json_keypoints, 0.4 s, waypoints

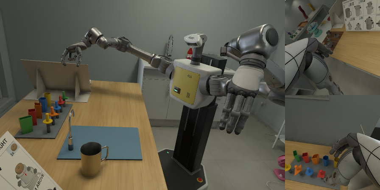R 774 -328 299, 32 42 -85, 80 -60 0, 59, tips 12 13 134, 26 89 136, 7 88 136, -11 43 71. L 609 571 366, 0 0 -100, -91 -42 0, 104, tips 9 10 133, 25 -112 135, 6 -113 135, -11 -113 131. Base. Camera 1097 789 601, -57 -72 -39, -81 58 10
{"right": {"points": [736.0, -379.1, 401.3, 742.4, -304.6, 299.4, 805.6, -352.0, 299.4], "thumb": [12.5, 13.1, 133.9], "index": [26.1, 88.5, 135.7], "middle": [7.2, 88.2, 135.6], "ring": [-10.5, 43.3, 71.1]}, "left": {"points": [608.4, 571.0, 486.3, 552.5, 544.7, 366.3, 664.6, 597.0, 366.3], "thumb": [8.8, 10.0, 133.1], "index": [24.9, -112.4, 134.9], "middle": [6.5, -112.6, 135.3], "ring": [-11.3, -113.1, 131.3]}, "base": [0.0, 0.0, 0.000]}

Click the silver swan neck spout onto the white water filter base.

{"right": {"points": [777.1, -248.9, 370.3, 786.2, -162.6, 278.4, 852.5, -205.9, 278.5], "thumb": [12.4, 12.9, 133.9], "index": [26.0, 88.7, 135.7], "middle": [7.2, 89.0, 135.6], "ring": [-10.5, 43.4, 71.0]}, "left": {"points": [609.3, 571.8, 485.4, 553.3, 545.4, 365.5, 665.4, 597.7, 365.4]}, "base": [-0.1, 0.1, 0.000]}
